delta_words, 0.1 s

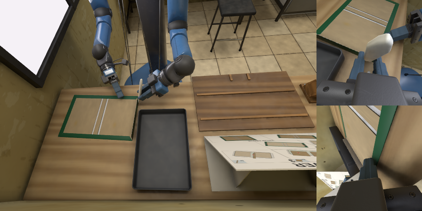R -234 604 393, 38 49 -79, -21 87 44, 0. L -121 558 360, -80 58 -15, -18 0 98, 23. Base. Camera 620, -8 88 48, 100 9 0

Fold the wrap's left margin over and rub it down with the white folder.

R down 6 tipaway 1 L left 7 down 1 tipaway 0 close 23 B500500500
